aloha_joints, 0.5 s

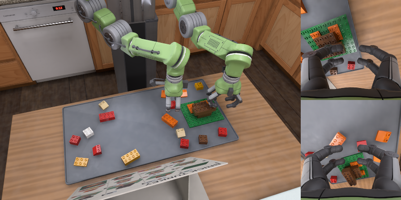R joints -35 2 55 49 130 134 -1, 469 77 65, 1 1 -100, -97 23 -1, 32, tips 18 -25 130, 18 23 130, -18 23 130, -18 -23 130. L joints 10 -8 66 49 127 138 13, 514 275 71, -1 0 -100, 25 97 0, 34, tips 18 25 130, 18 -25 131, -18 -25 131, -18 25 131. Torso joints 765. Base. Camera 1042 -136 806, -63 13 -76, 20 98 0
[0.173, -0.139, 1.159, 0.853, 2.223, 2.402, 0.233, 0.27, 0.018, 0.025, 0.130, 0.018, -0.025, 0.131, -0.018, -0.025, 0.131, -0.018, 0.025, 0.131, -0.615, 0.037, 0.966, 0.863, 2.274, 2.343, -0.018, 0.25, 0.018, -0.025, 0.130, 0.018, 0.023, 0.130, -0.018, 0.023, 0.130, -0.018, -0.023, 0.130, 0.765, 0.000, 0.000, 0.000]

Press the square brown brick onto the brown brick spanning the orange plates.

[-0.024, 0.271, 0.794, 0.713, 2.348, 2.225, 0.551, 0.27, 0.018, 0.025, 0.130, 0.018, -0.024, 0.131, -0.018, -0.025, 0.131, -0.018, 0.025, 0.131, -0.356, -0.441, 1.154, 1.198, 2.184, 2.462, 0.009, 0.27, 0.018, -0.025, 0.130, 0.018, 0.025, 0.131, -0.018, 0.025, 0.131, -0.018, -0.025, 0.131, 0.765, 0.000, 0.000, 0.000]
